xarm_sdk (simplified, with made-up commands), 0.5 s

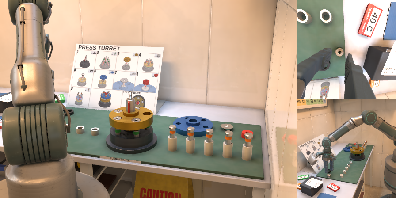R 486 527 75, 2 13 -99, 4 99 13, 42. Base. Camera -405 -563 556, 80 50 -34, 53 -85 -1
arm.set_servo_cartesian([486.2, 526.5, 75.3, 172.5, 1.0, 177.6])
arm.set_gripper_position(393)
base.move(0.0, 0.0, 0.0)

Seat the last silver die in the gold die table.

arm.set_servo_cartesian([485.6, 527.4, 63.9, 172.4, 0.3, 178.1])
base.move(0.1, 0.0, 0.0)
